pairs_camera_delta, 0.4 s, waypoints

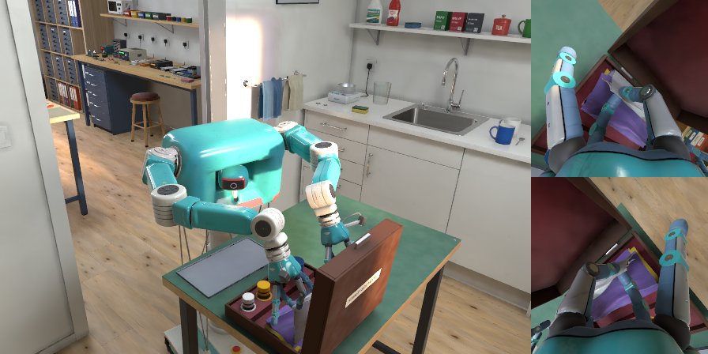R 75 315 1054, 32 94 9, -68 17 71, 1, tips 0 -8 122, 82 0 119, 0 6 120, -76 0 122. L 222 249 1204, 33 94 9, 67 -17 -72, 0, tips 0 7 121, 75 0 122, 0 -6 119, -75 0 122. Base. Camera 847, 2 -91 -41

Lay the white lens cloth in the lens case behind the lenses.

R: position x=-33 y=+25 z=+42 rotation rx=+6.3 ry=-2.8 rz=+6.5 grip=-1 thumb thumb_x=+0 thumb_y=+4 thumb_z=-2 index index_x=+2 index_y=+0 index_z=-2 middle middle_x=+0 middle_y=-6 middle_z=-3 ring ring_x=+0 ring_y=+0 ring_z=+0 | L: position x=-35 y=+25 z=+43 rotation rx=+6.3 ry=-2.8 rz=+6.5 thumb thumb_x=+0 thumb_y=-3 thumb_z=-2 index index_x=+0 index_y=+0 index_z=+0 middle middle_x=+0 middle_y=+4 middle_z=-2 ring ring_x=+0 ring_y=+0 ring_z=+0 | base forward=+0 left=+0 turn_left=+0.0
